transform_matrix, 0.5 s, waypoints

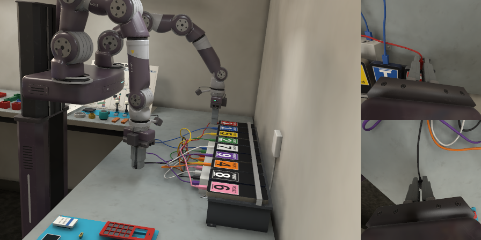R 302 -221 65, 0 1 -100, 94 -34 0, 12. L 527 303 99, 0 -1 -100, 1 100 -1, 12. Base. Camera 559 -1283 523, -12 96 -26, 99 14 8
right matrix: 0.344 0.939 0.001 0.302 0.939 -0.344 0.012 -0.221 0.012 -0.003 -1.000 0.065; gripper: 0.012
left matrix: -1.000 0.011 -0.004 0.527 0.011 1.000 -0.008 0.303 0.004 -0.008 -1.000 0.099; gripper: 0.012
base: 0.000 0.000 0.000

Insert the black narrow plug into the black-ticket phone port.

right matrix: -0.317 0.948 -0.005 0.342 0.948 0.317 0.003 -0.283 0.005 -0.004 -1.000 0.096; gripper: 0.000
left matrix: -1.000 0.013 0.001 0.531 0.013 1.000 0.001 0.303 -0.001 0.001 -1.000 0.099; gripper: 0.000
base: 0.000 0.000 0.001
